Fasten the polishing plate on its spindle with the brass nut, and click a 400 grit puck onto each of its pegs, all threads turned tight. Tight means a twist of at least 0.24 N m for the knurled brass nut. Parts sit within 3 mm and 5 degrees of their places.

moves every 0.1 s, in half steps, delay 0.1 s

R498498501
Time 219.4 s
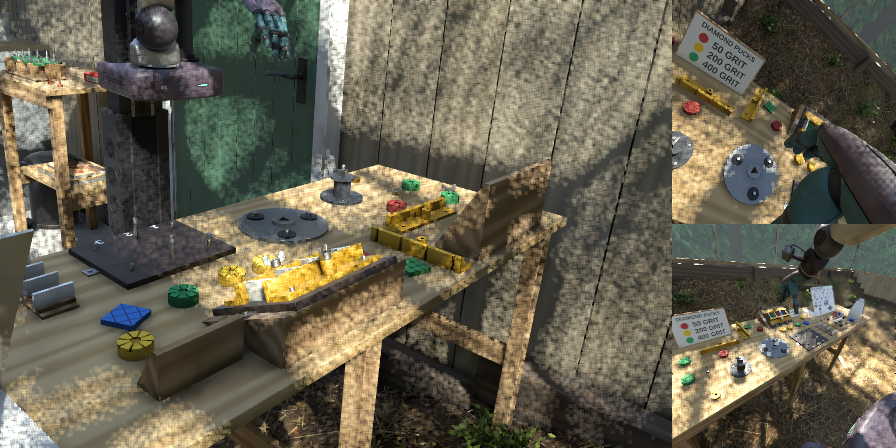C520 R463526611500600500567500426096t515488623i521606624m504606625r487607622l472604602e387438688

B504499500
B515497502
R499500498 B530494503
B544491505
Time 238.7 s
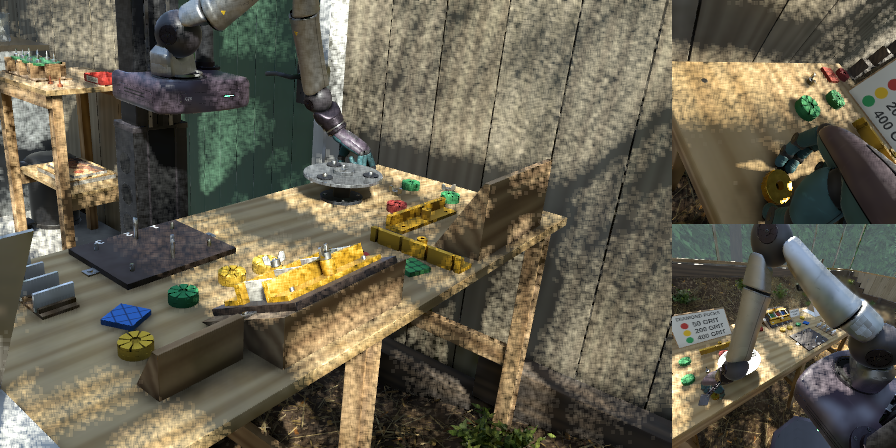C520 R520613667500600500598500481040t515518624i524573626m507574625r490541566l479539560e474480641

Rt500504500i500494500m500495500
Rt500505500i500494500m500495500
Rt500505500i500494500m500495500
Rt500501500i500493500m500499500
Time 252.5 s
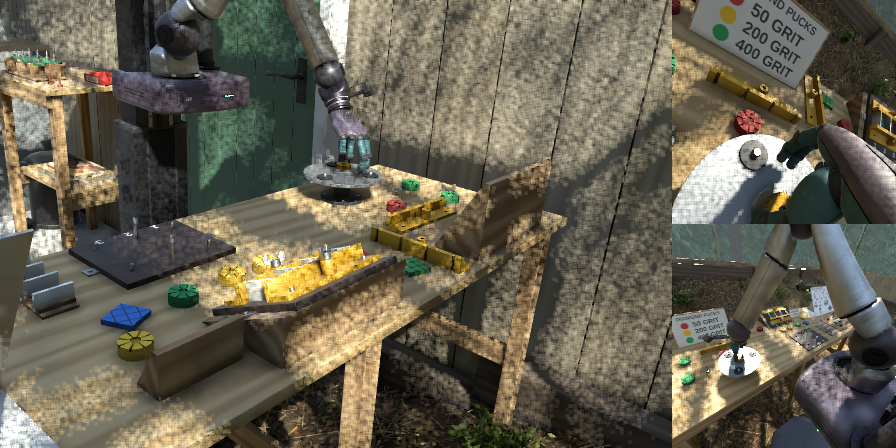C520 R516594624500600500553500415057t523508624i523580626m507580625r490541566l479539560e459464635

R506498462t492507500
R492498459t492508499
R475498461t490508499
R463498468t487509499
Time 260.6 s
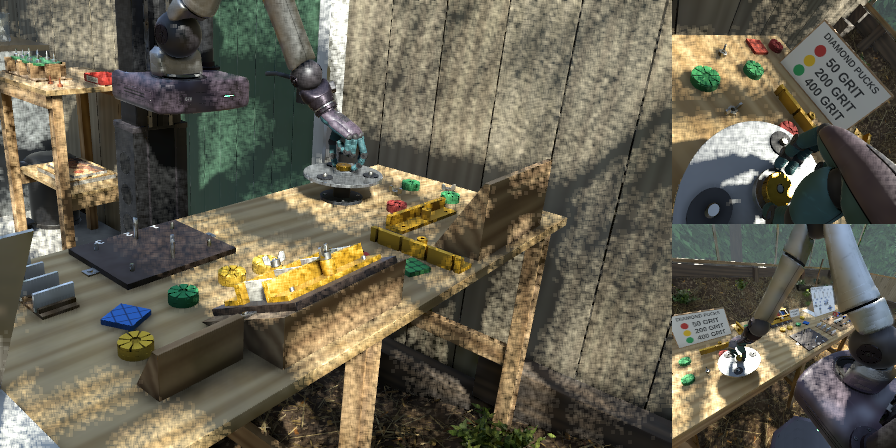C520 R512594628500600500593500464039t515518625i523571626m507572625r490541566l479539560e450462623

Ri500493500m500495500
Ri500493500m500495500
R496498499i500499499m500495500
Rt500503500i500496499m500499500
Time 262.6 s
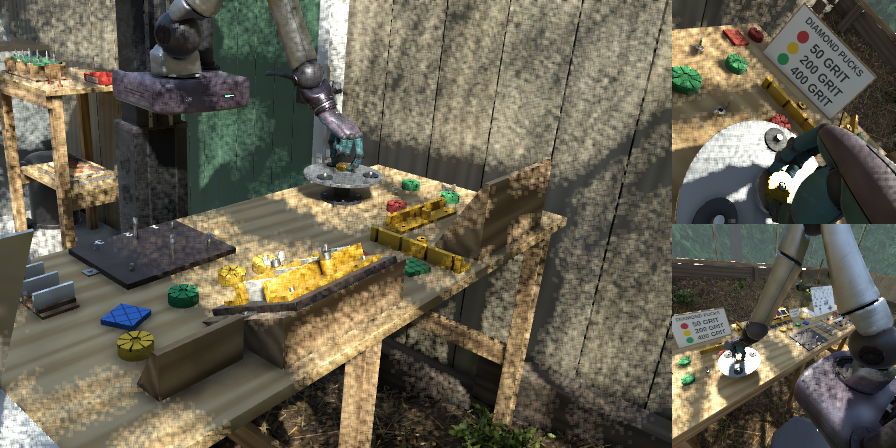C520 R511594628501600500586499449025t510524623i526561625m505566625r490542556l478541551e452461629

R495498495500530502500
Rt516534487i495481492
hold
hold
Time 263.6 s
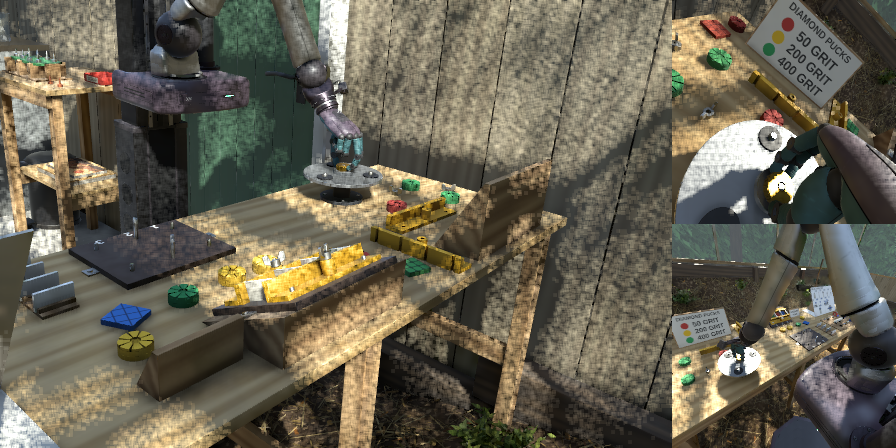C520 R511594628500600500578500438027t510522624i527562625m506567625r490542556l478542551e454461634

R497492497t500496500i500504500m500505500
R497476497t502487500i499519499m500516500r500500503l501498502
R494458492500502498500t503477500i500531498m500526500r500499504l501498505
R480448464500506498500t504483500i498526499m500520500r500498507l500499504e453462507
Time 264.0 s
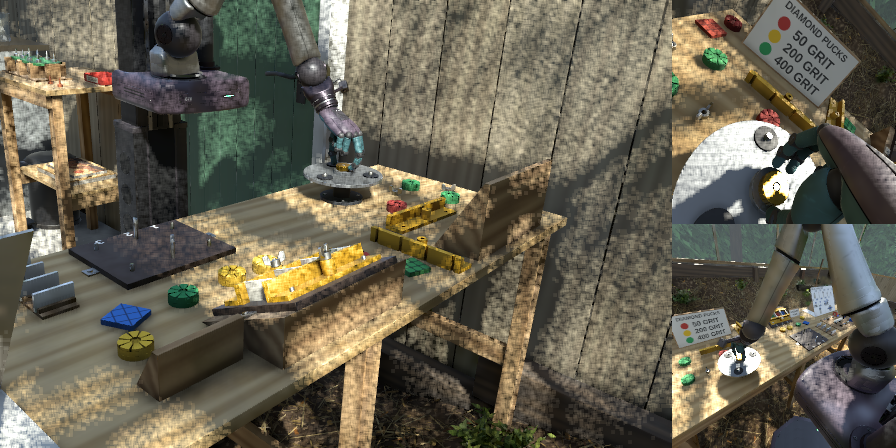C520 R511592627500600500577500437049t511513624i527576625m506578626r490542558l479540552e454460634

R464448429500512500500i497512500r500500504l500499502e444462494
R450462396500516500500i497501501m501502500r500501503l500500502
R440478377500520500500t501500501r500500502
R437492368500522500500r500500502
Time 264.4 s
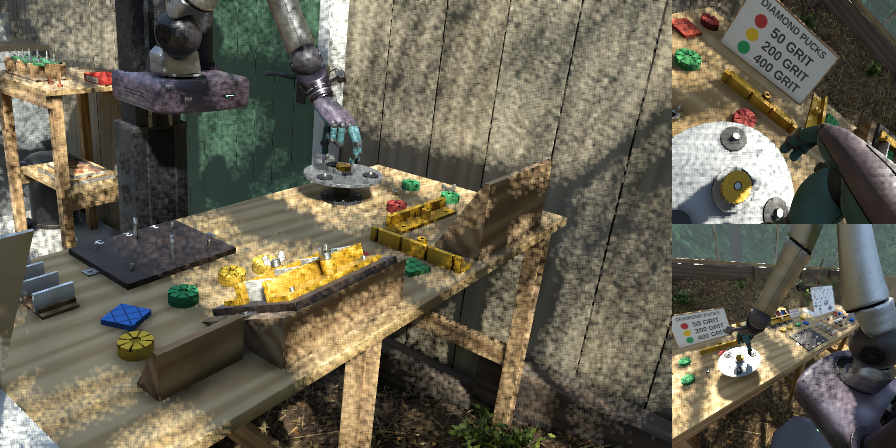C520 R507585619500600500574500433080t515500624i524595625m506594626r490541563l478539556e446454634

R434500363500522500500l501500502
R434504361500522500500t500501500r500499501
R432506361500522500500r500499501
R432508363500522500500l500500501
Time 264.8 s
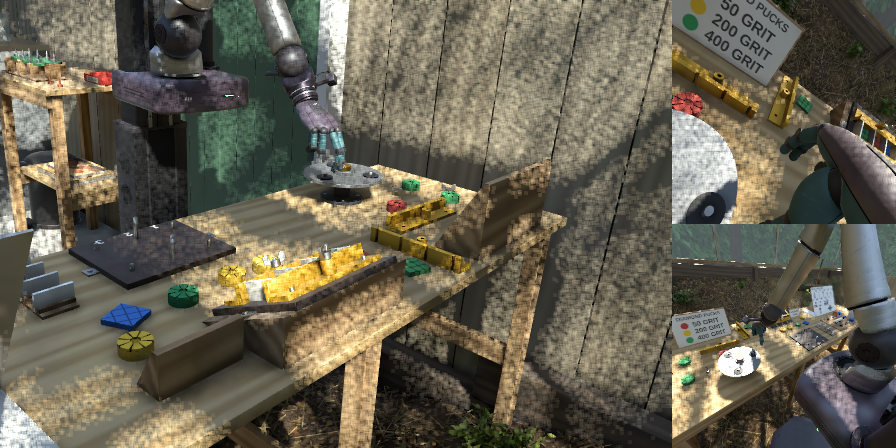C520 R496585595500600500565500424079t515500625i524594626m507594626r490541565l479539558e440454627

R434508363500522500500r500500501
R434508363500522500500
R434508361498522500500
R432506361498524500500
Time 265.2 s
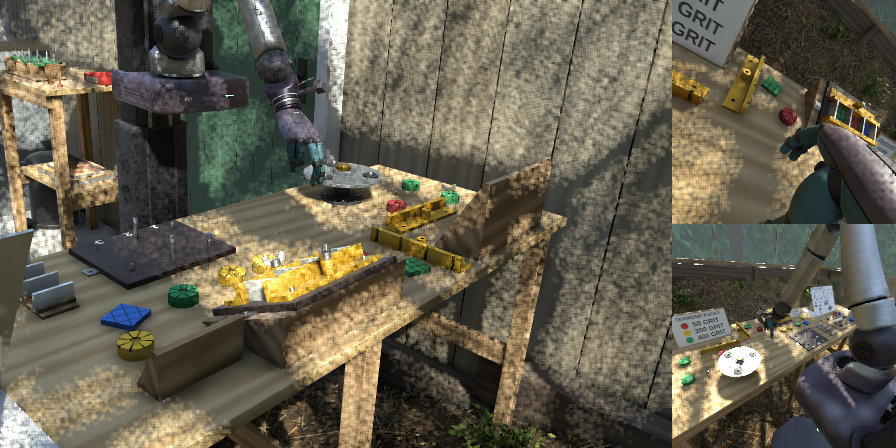C520 R486586574500600501555500417078t515500625i524594626m507594626r490541566l478539559e435456618

R434506363500524500500
R434506363500522500500
R434508363500522500500
R434508361498522500500
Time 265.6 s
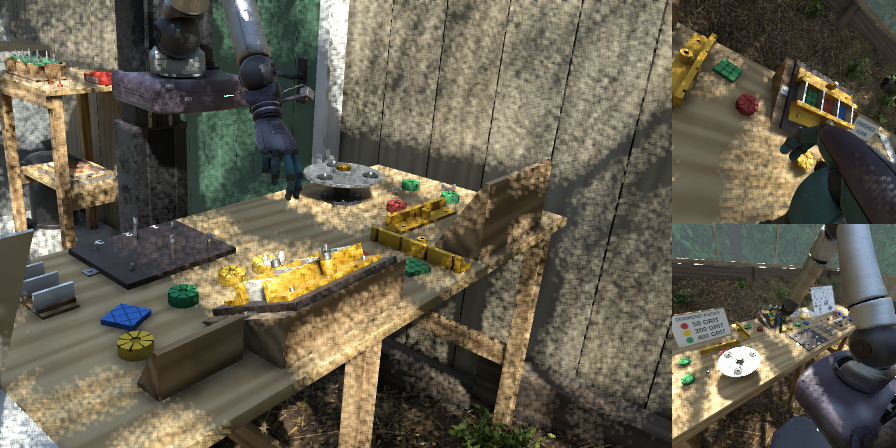C520 R477588552500600501545500411078t515500625i524594626m507594626r490541566l478539559e433459611

R434508363498522500500
R434506363498522500500
R436506364498522500500
R436506364500522500500e542562465
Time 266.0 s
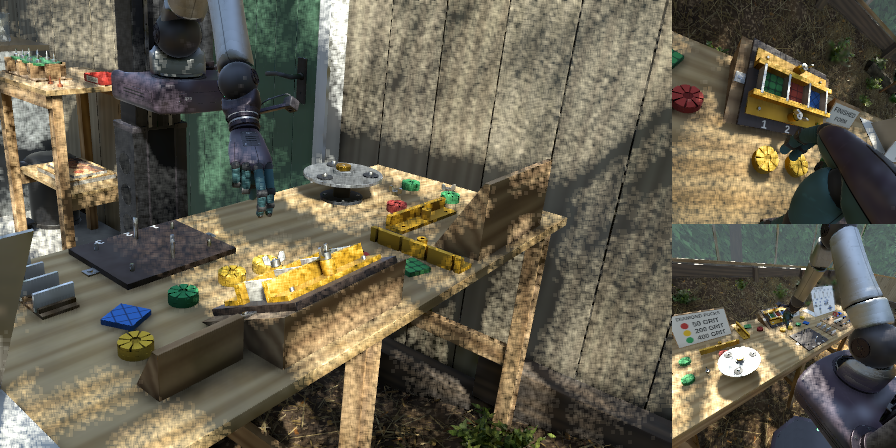C520 R466589530500600500534500406078t515500625i524594626m507594626r490541566l478539559e433465604

R436506364500522500500
R436506364498522500500
R438506364498522500500
R437510368498522501500
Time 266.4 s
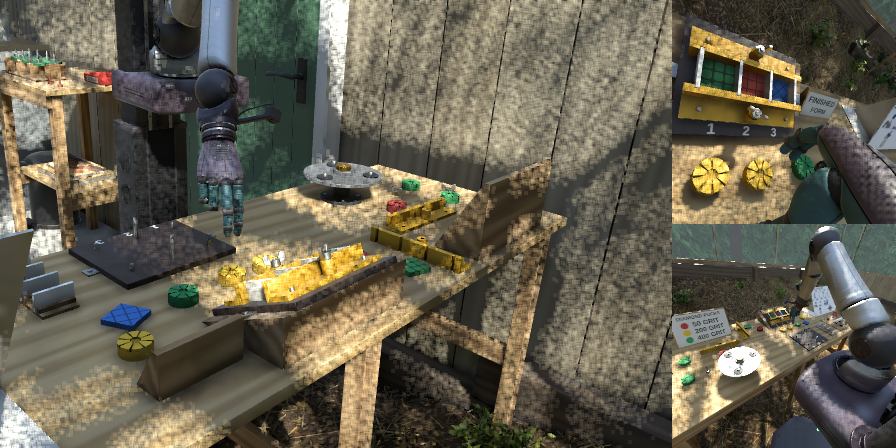C520 R456590508501600501522501402078t515500625i524594626m507594626r490541566l478539559e440476598

R441514374498522501500
R445522385498520501500
R451530399498518500500
R463540427
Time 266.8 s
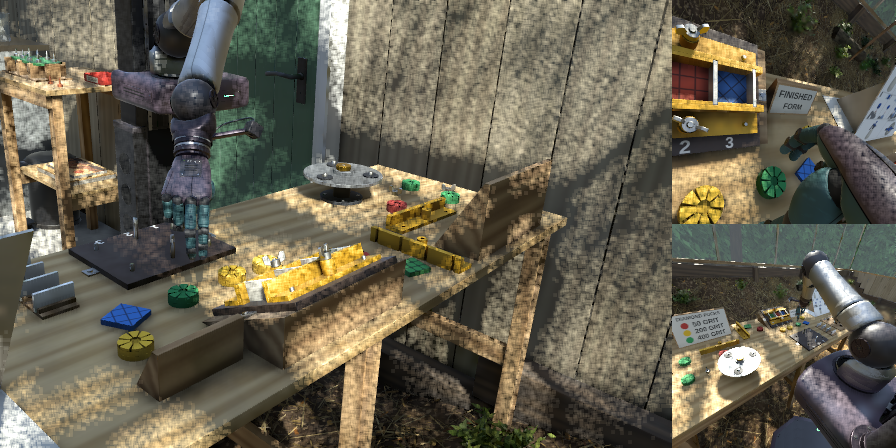C520 R448592491500600500512500401078t515500625i524594626m507594626r490541566l478539559e443491591

R478542455500508500500
R489532479
hold
hold
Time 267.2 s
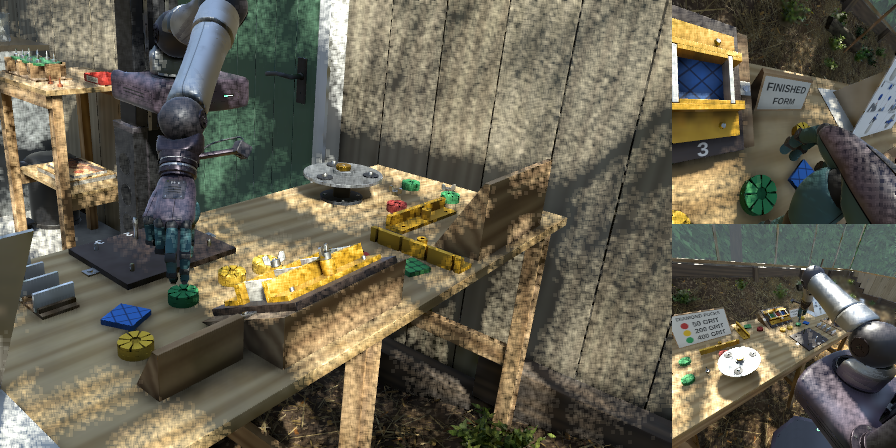C520 R444599481500600501506501400078t515500625i524594626m507594626r490541566l478539559e442503585

hold
R498500501
hold
R498502501t500504500i500496500m500495500
R497514503
R497528503t500504500i500496500
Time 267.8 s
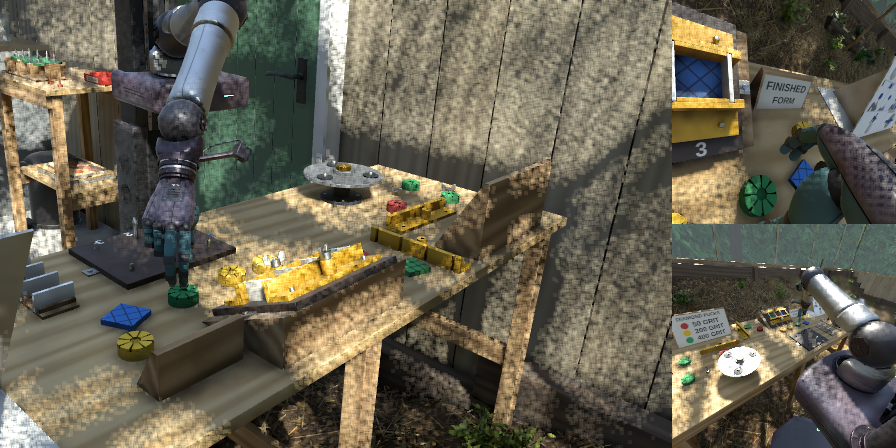C520 R443600480500600500506500400076t515501625i523593626m507592626r490541566l478539559e442505585

R497548505t500504500i500496500m500495500
R497558505t500504500i500496500m500495500
R497558505t500504500i500496500m500495500
R499546504t500504500i500496500m500495500
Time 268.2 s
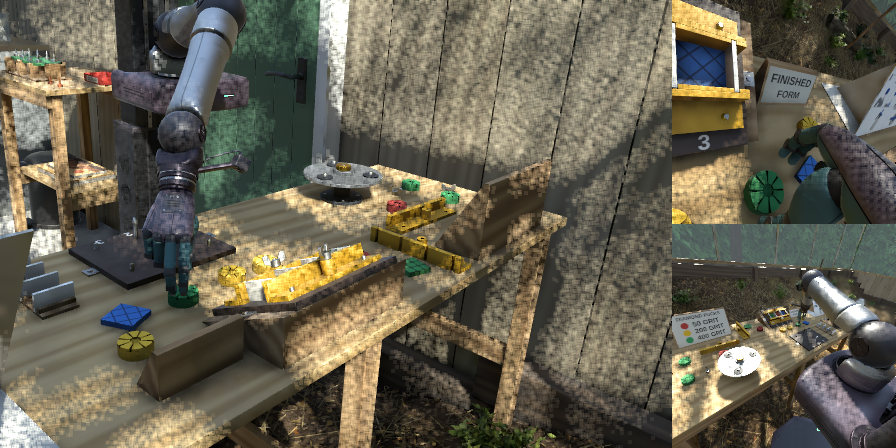C520 R443605481500600500506500400066t515506625i523588626m507587626r490541566l478539559e441508583

R500528502t500504500i500496500m500495500
R500514502t500504500i500496500m500495500
Rt500504500i500495500m500494500
Rt500504500i500495500m500494500
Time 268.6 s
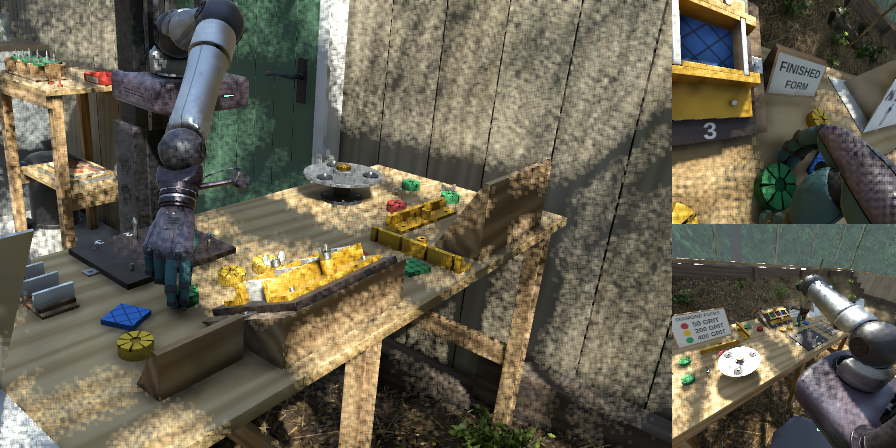C520 R443612481500600500506500400055t515511625i523582626m506580626r490541566l478539559e440512582

Rt500504500i500495500m500494500
Rt500504500i500495500m500494500
Rt500499500i500495500m500499499
Ri500494500
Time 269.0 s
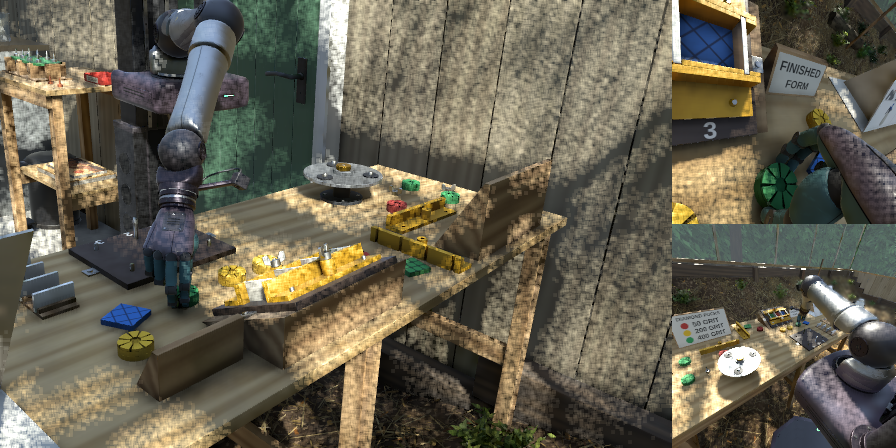C520 R443612481500600500506500400046t516514625i523576626m506574626r490541566l478539559e440512582

Rt499501500i500499500m500498499
Rt501519497i499493498m500490497r500500499l501500499
Rt503536491i499486496m499483495r500500497l501500497
R501498504t504546485i498479494m499478492
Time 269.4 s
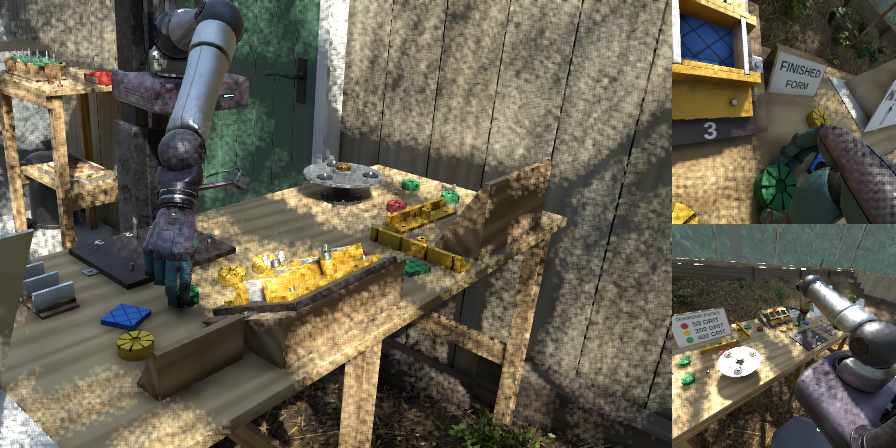C520 R443612481500600500506500400044t515513625i523573626m507573625r490541566l479539559e440512582

Rt504544485r500500497
Rt504544484i497478493m499477491r500500497l500500498
Rl501500498
Rr500500497l501501498
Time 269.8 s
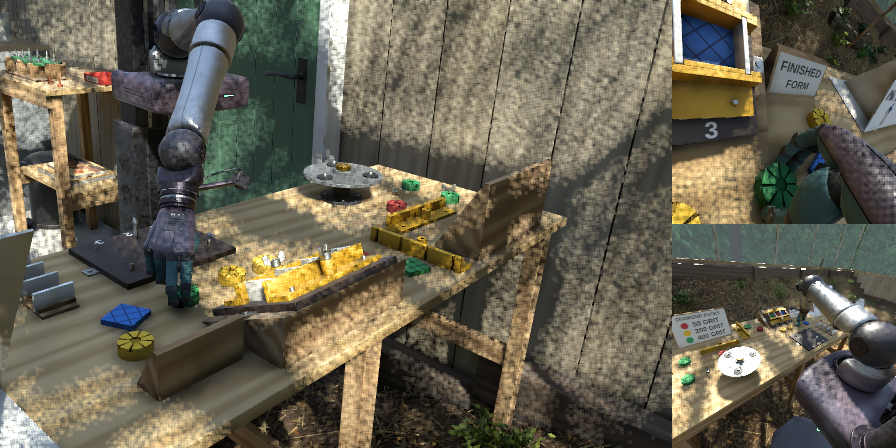C520 R443612481500600500506500400041t515516624i524572625m506572625r490540562l479540556e440512582

Ri498477493l500501498
Rr500501497l500500498
R500488502l500500498
R500472502e507488506
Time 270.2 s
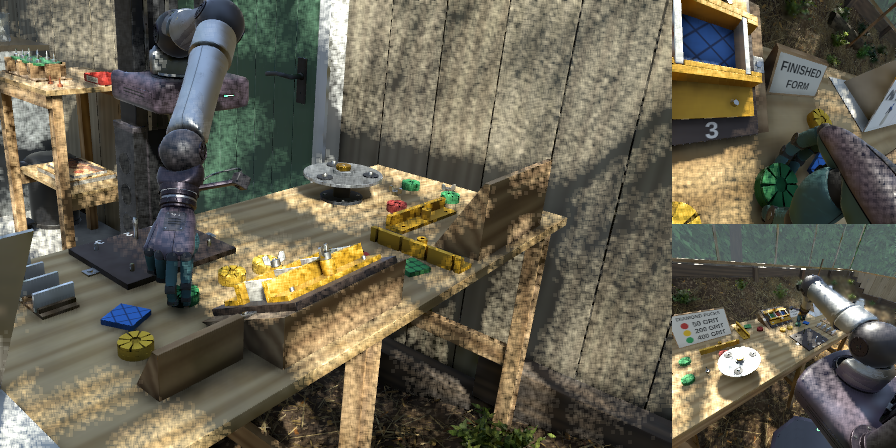C520 R443612481500600500506500400041t516516624i524572625m505572625r490541559l479540553e440512582

R501446504r500501498l500501499e509466513
R503420511498498500500e512442519
R511400530498494500500e511412530
R521396557500486500500r499501499l500501499e506386543
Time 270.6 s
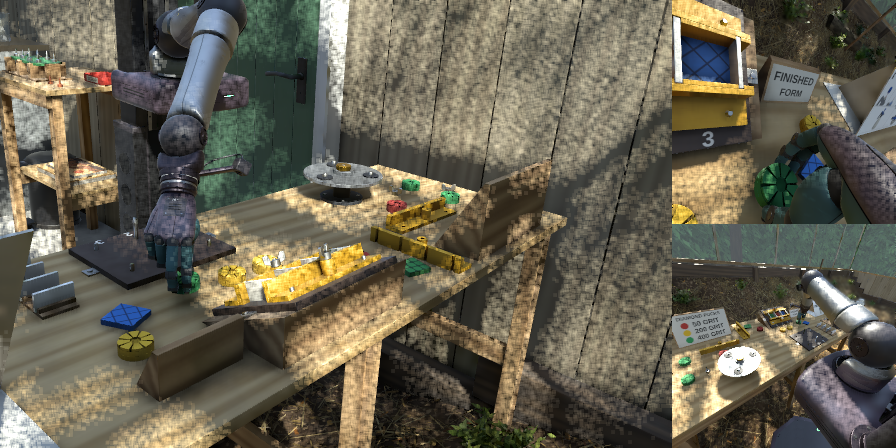C520 R443606481500600500506500400041t516516624i524572625m505572625r490542557l478541552e441508584

R534406587500480500500
R544428610502474500500
R550450626502472500500
R554470636502468500500
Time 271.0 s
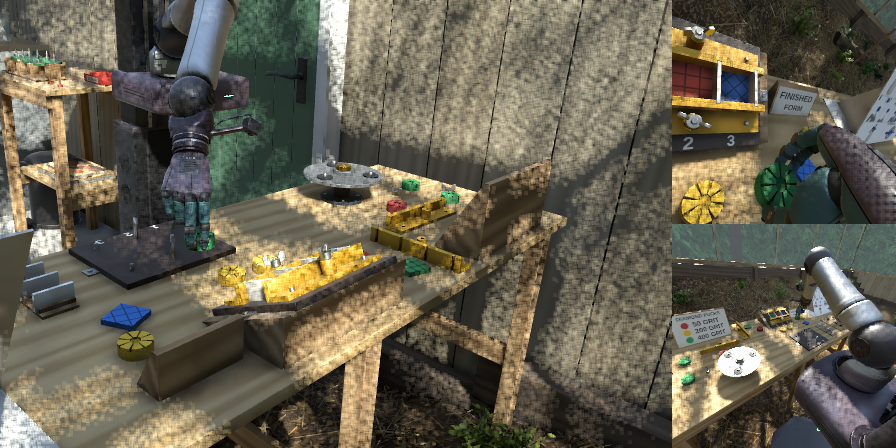C520 R449590494500600499516499401041t516516624i524572625m505572625r489543556l478542551e441488591

R556482638500468500500
R557490640500468500500
R557492640500468500500
R557492640500466500500
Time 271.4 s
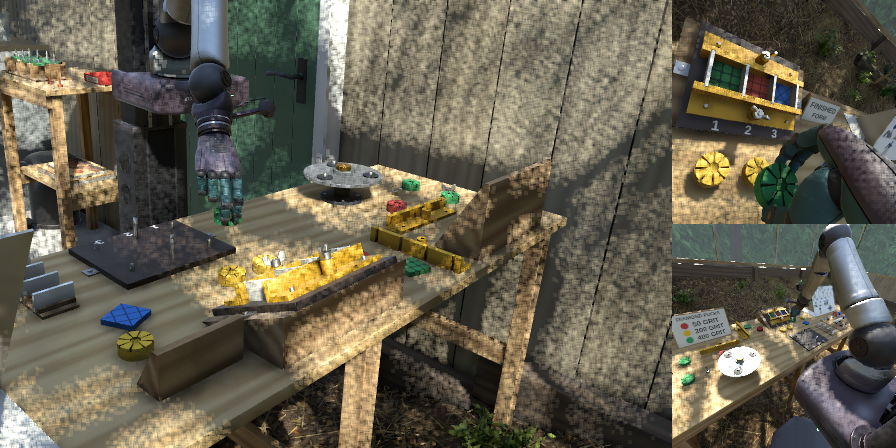C520 R456588513500600499531499405041t516516624i524572625m505572625r489543556l478542551e432472598

R558490639502466500500
R558490639502466499500
R558492639502468499500
R557492640500468498500
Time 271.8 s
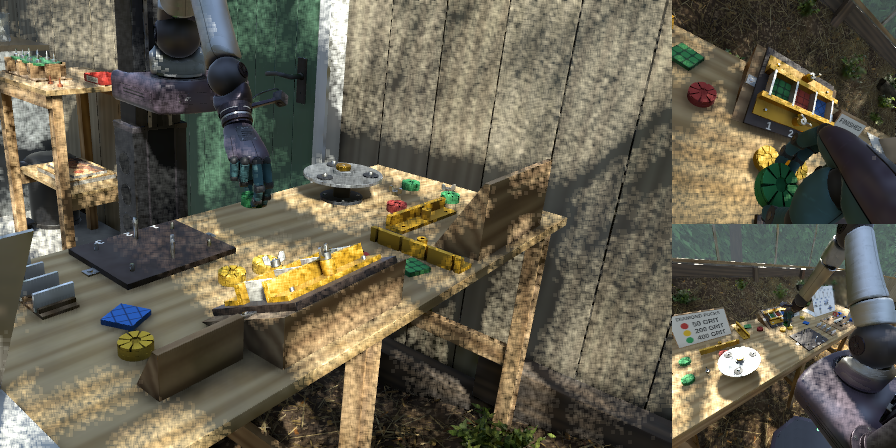C520 R465587534500600500547500412041t516516624i524572625m505572625r489543556l478542551e422464601

R558492639500468500500e468480512
R556492638500468500500t503544484e478484513
R556492638500468500500e492486515
R555492640500468500500
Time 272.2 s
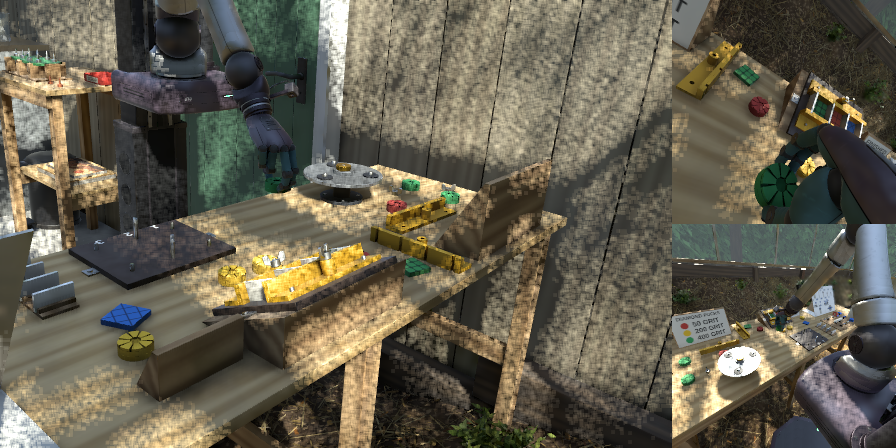C520 R476586558500600500563500422041t515516624i524572625m505572625r489543556l478542551e416460603

R555492640500468500500
R555492640500468500500
R556494638502468499500
R554494636502468499500
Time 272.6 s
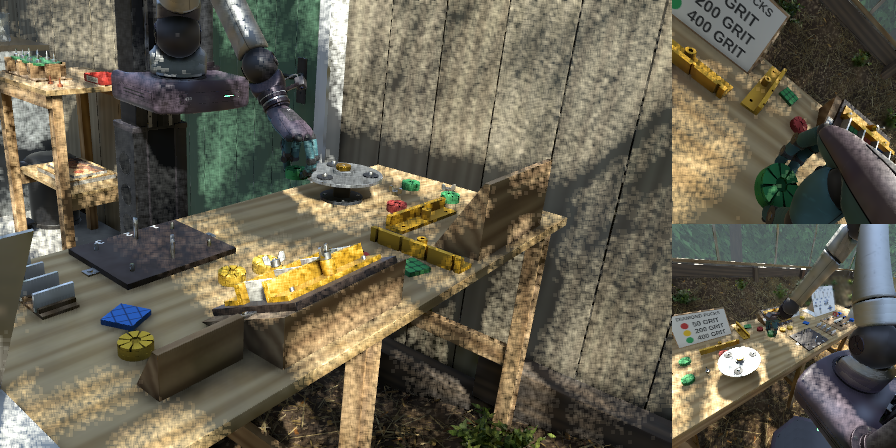C520 R485585580500600499576500435041t515516624i524572625m505572625r489543556l478542551e417458606

R553496633500468498500
R550500626500470500500e540502514
R545508617500472500500e544510507
R540516603500476500500e546518499
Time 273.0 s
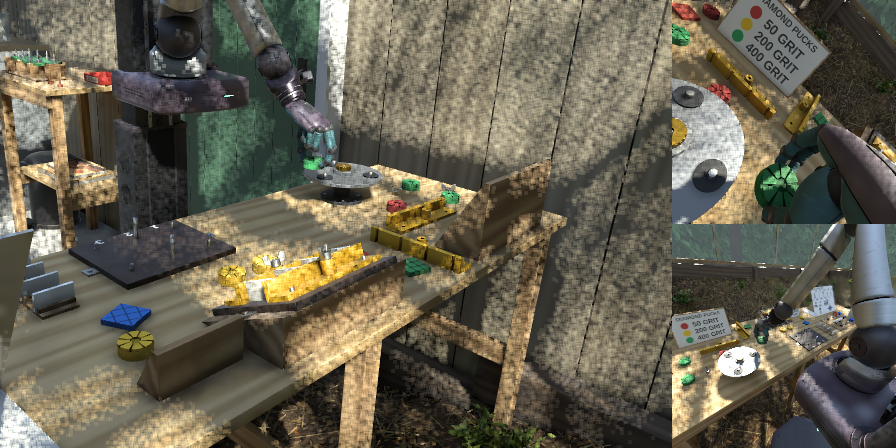C520 R494584600500600500586499448041t515516624i524572625m505572625r489543556l478542551e423457610

R531526582500480500500e544528489
R523534557
R512532534
R504522516502496499500
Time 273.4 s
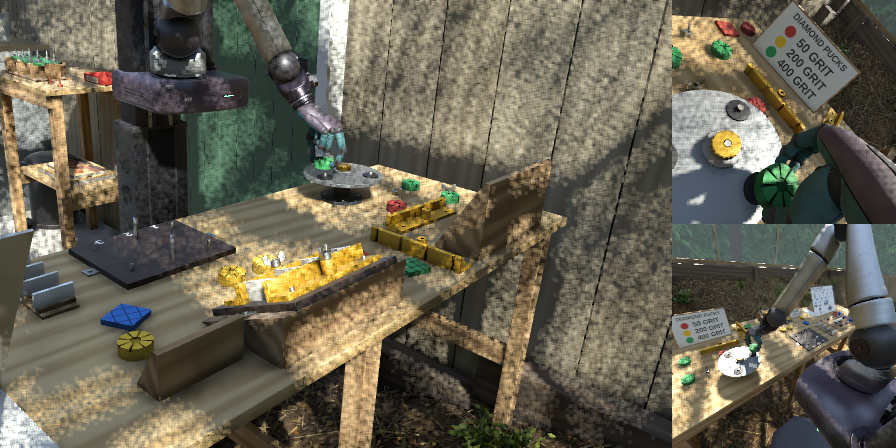C520 R498588612500600499590500457041t515516624i524572625m505572625r489543556l478542551e430460609

hold
R498502501
R498498501500500500500
hold
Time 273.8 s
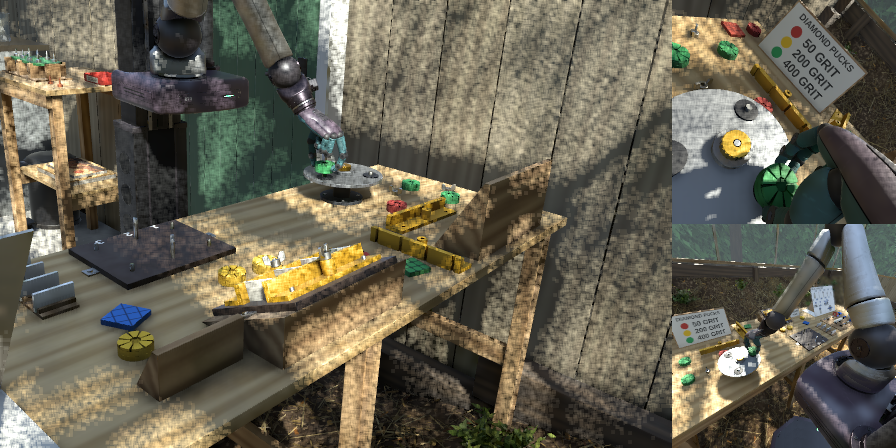C520 R499591614500600501591500458041t515516624i524572625m505572625r489543556l478542551e431463606

hold
R498498500
R499502498
R499508498
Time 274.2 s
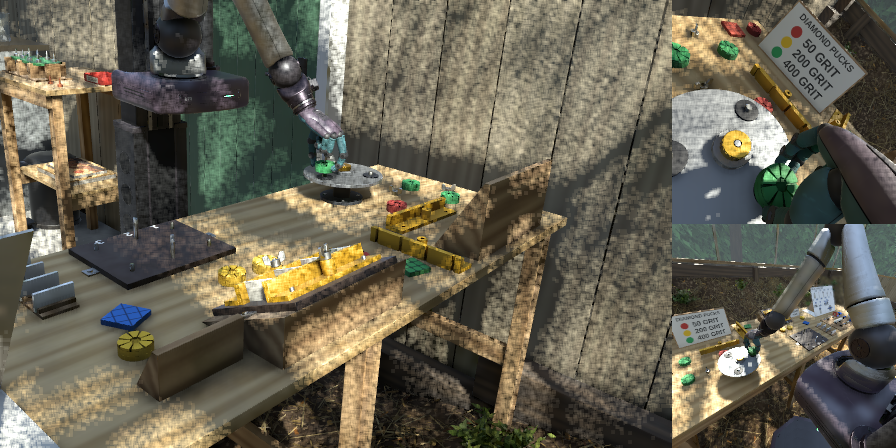C520 R499591614500600500591500458041t515516624i524572625m505572625r489543556l478542551e432463606

R499514498
R499518498
R498516500
R498510500
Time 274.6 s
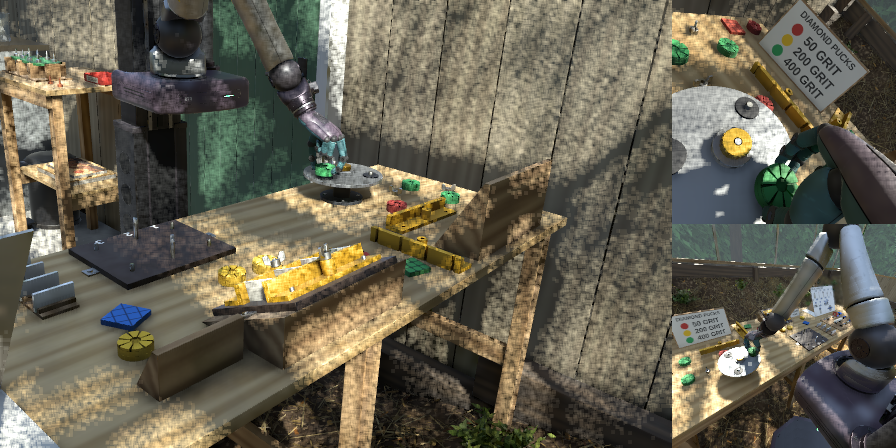C520 R499593614500600500591500458041t515516624i524572625m505572625r489543556l478542551e433465605

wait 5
R496500499
hold
hold
Ri497476493m501476490
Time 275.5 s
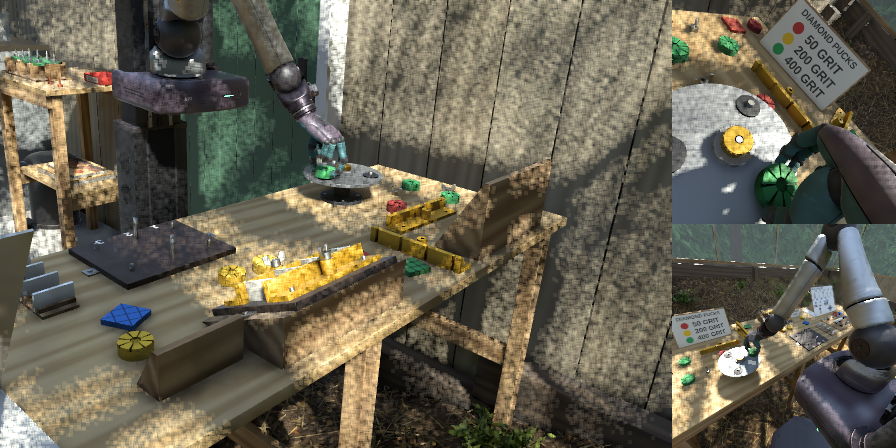C520 R499594614500600500591500458041t515516624i524572625m505572625r489543556l478542551e433466604

hold
hold
Rt503544484m499477491
R498502501
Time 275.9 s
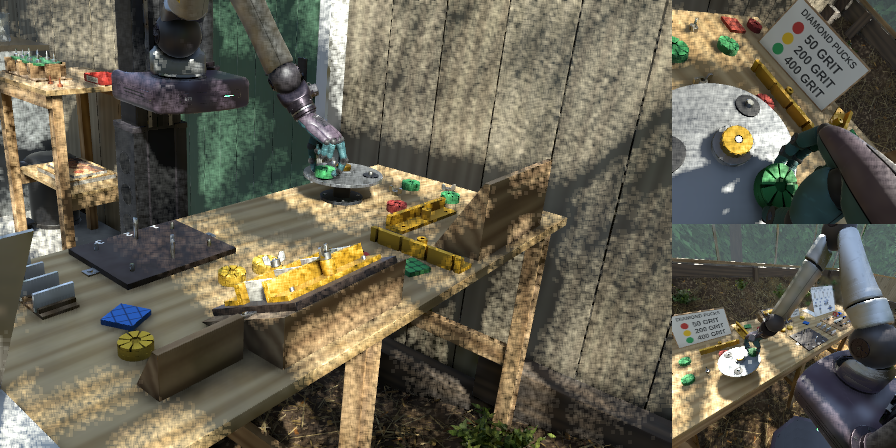C520 R499594614500600500591500458041t515516624i524572625m508572625r489543556l478542551e433466603

R498512500
R496522499
R497532497
R495540497t505545484i497479493m497477491
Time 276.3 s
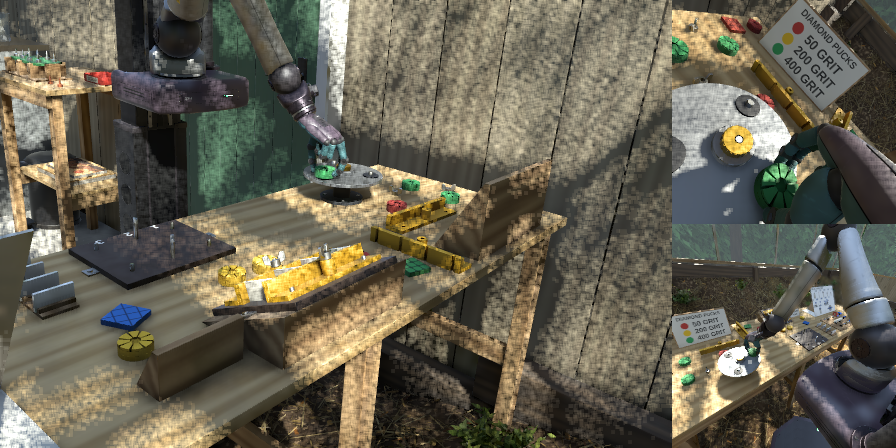C520 R499594614501600500591499458041t514515624i524571625m509572625r489543556l478542551e433466603

R495540497
R494534499
R492522498
R494504499
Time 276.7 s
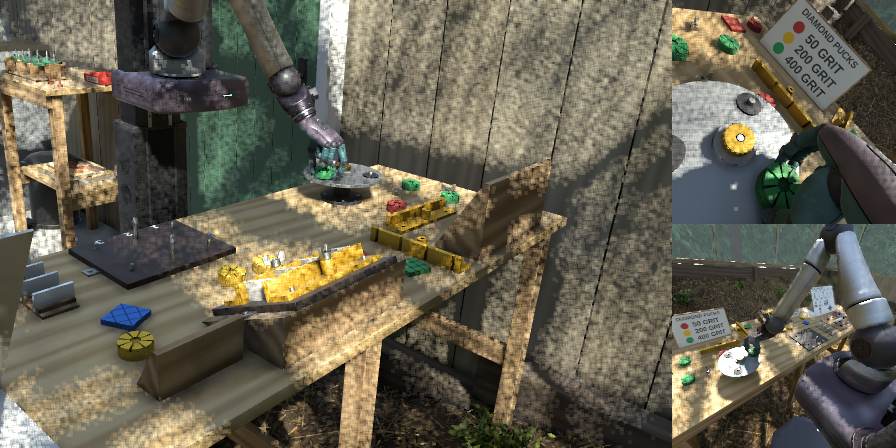C520 R500596613501600500591499458040t514515624i524571624m507570623r489543556l478542551e434469601

R494490500
R494484500
R494484499
R494484499
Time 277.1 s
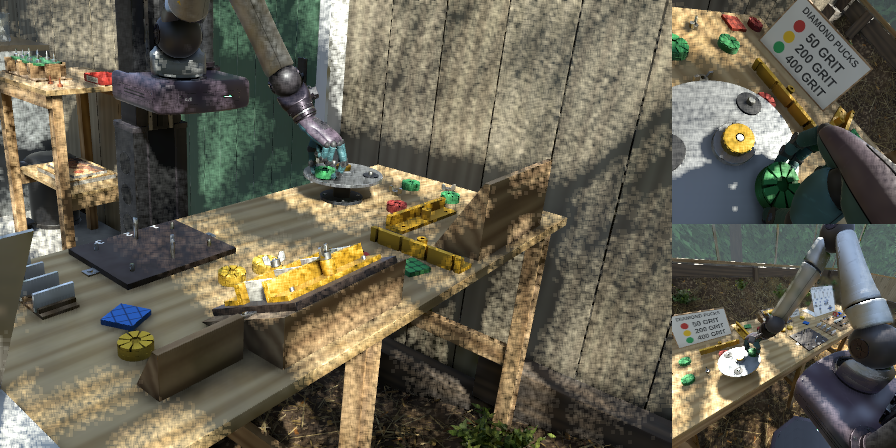C520 R500596613500600500591500458041t514515624i525572625m507571624r489543556l478542551e434467603

hold
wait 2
R496492499t502523495i498488497m499488496
R497496497t500499500i500499500m500499500
Rt500498500i500502500m500502500
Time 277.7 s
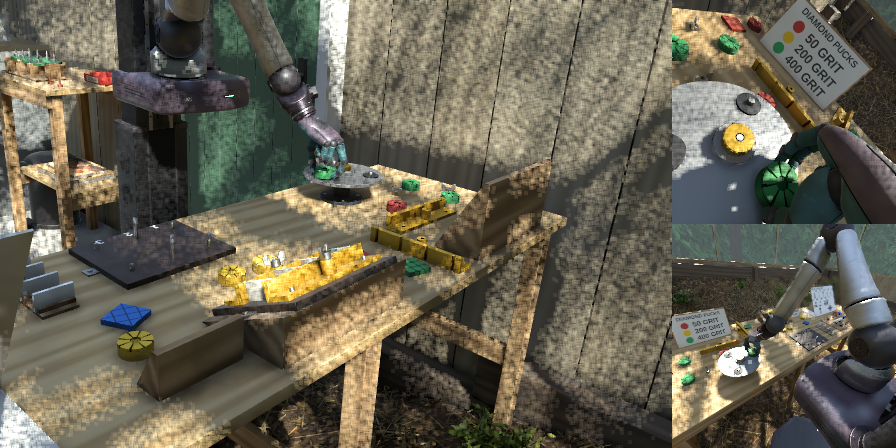C520 R499595614501600500591499458042t514515624i525573625m507572625r489543556l478542551e433467602

R497492497t500496500i500504500m500503500
R498476500t500492499i499510500m500509499r500499502l500499501e490480516
R502456500t500483499i499523499m500521499r501497503l501497503
R521436507t500488500i499516500m499517500r500498506l500499504
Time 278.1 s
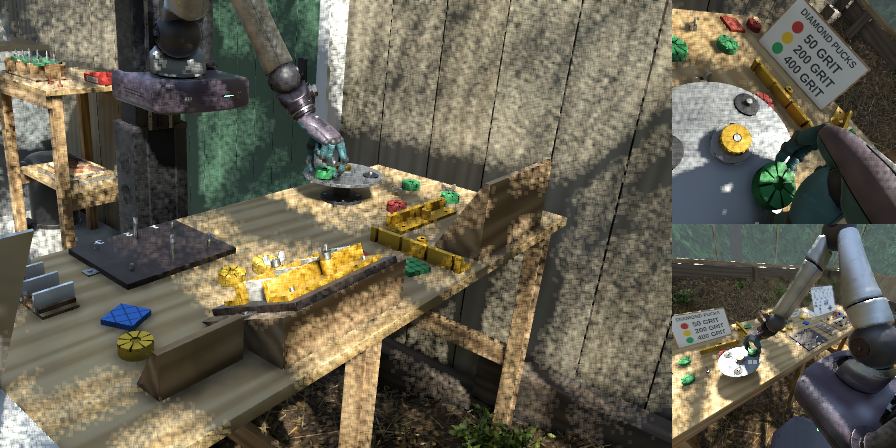C520 R499594613500600500591500458052t514511624i525578625m507577625r489542556l478542551e433466603

R546426514i499507500r500499504l501499503
R582440525500498500500t501500500r500500503l501499505
R613464533r500500502
R632490540r500500502l500500504e594512567
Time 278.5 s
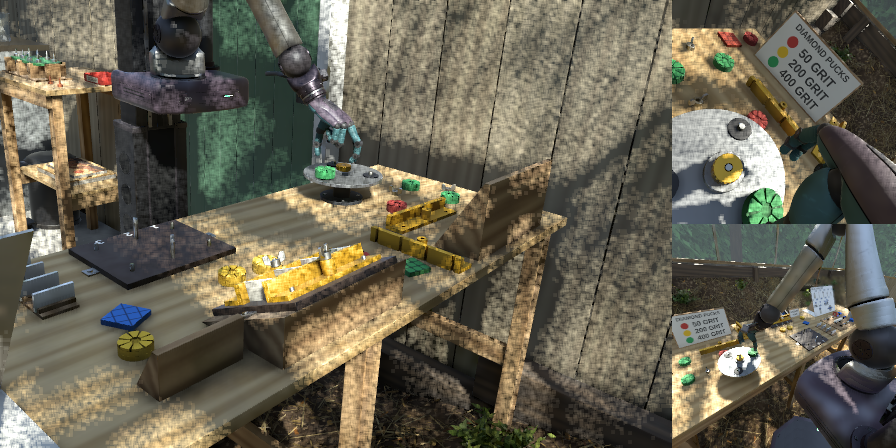C520 R505585615500600500591500458080t515499624i524594625m506593625r490540562l479539556e433458614

R640508542t500501500r500500502l500500502e603532557
R640518542499498498500r500500502
R640524542r500500502
R640524542
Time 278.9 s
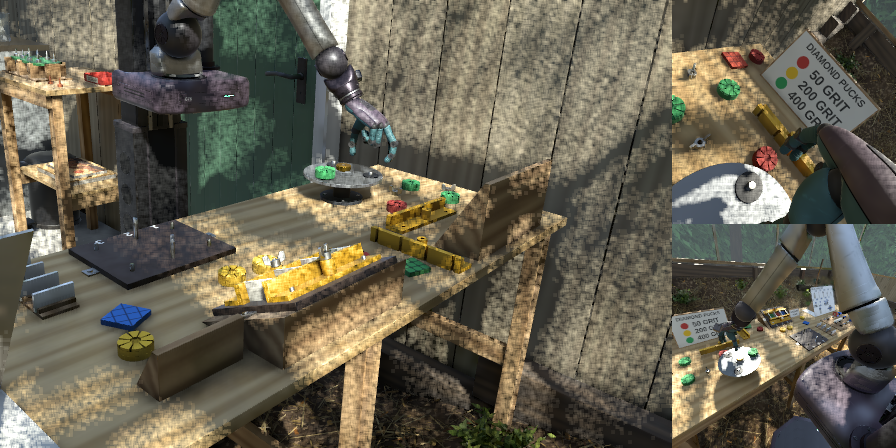C520 R529585621500600500591500459078t515500624i524593625m506593625r490540565l479539559e449461624

R640526542500498500500
R640526540500498500500
R639526539
R637526539500498498500
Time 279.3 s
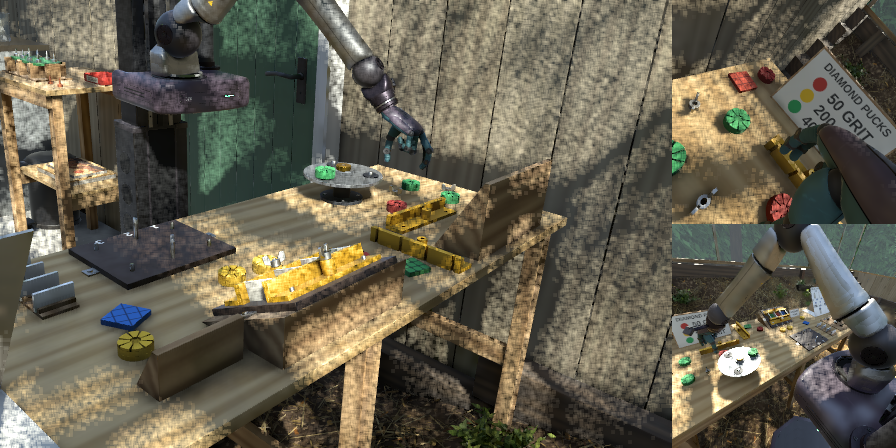C520 R551589628500600500592500460078t515500624i524593625m506593625r490540566l479539559e463471630

R631526537500498498500
R623530535500498498500
R610532530
R585534524
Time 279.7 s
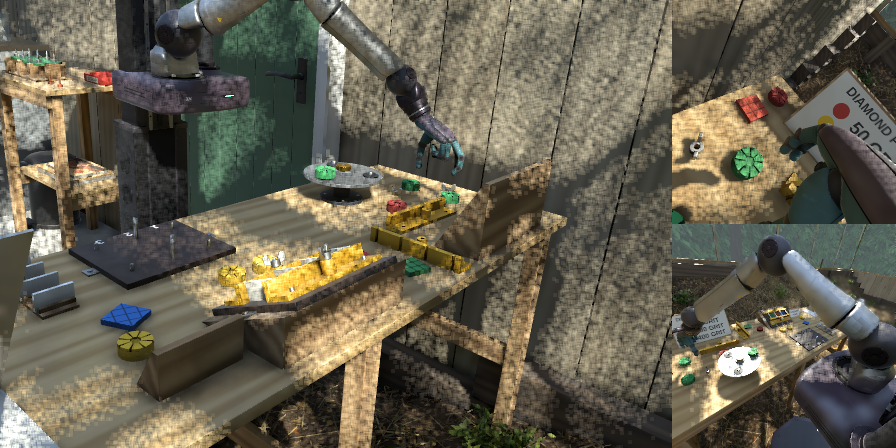C520 R572594634500600500592500462078t515500624i524593625m506594625r490540566l479539559e474487629

R558532517
R531522510
R514512503
hold
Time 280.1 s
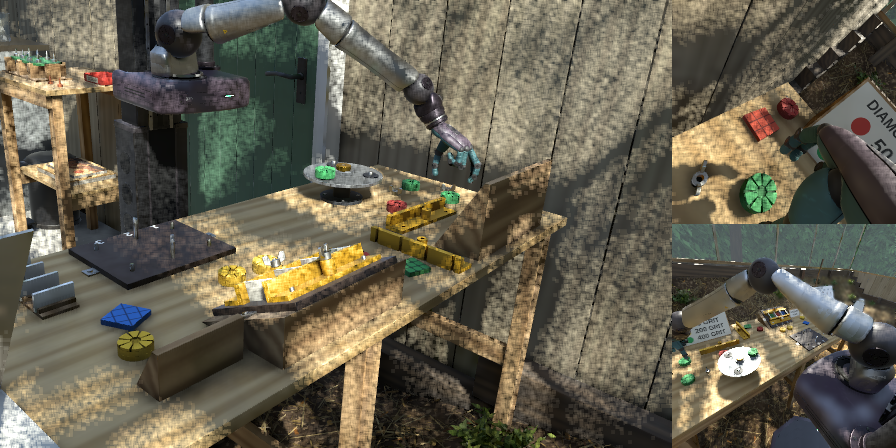C520 R582599636500600500592500462078t515500624i524593625m506594625r490540566l479539559e480501631

hold
R498498501500498500500
R498498501
hold
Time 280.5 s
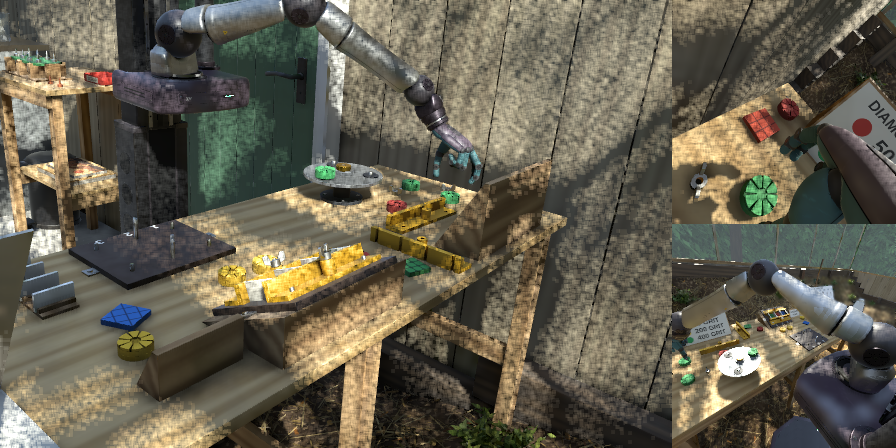C520 R583599636500600500592500462078t515500624i524593625m506594625r490540566l479539559e480502631

hold
R496512499t500507500i500495500m500495500
R495530497
R495550497t500507500i500495500m500495500
R495560497t500506500i500495500m500495500
